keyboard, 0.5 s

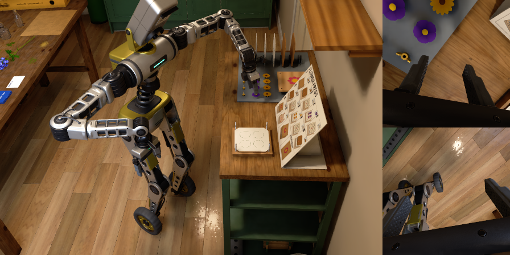R -261 1128 1050, 0 100 0, -59 0 -81, 110. L 232 1156 1564, 17 98 0, 32 -6 -95, 53. Base. Camera 1253, -5 67 74, 100 8 0

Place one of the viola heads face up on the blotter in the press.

L> d20 f34 w45 k1 q17 j9 x1
